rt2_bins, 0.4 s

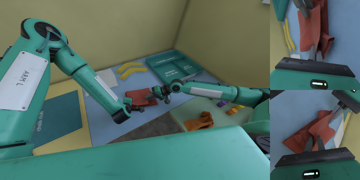R 463 -149 42, 13 72 -68, 12 67 73, 18. L 445 -22 39, 67 -24 -70, -66 23 -71, 3. Base. Head -8 52. Camera 129 -12 586, 61 -8 -79, -14 -99 0

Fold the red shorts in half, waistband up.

0 129 131 132 127 129 128 205 128 128 128 128 128 128 255 128 128 128 128 128
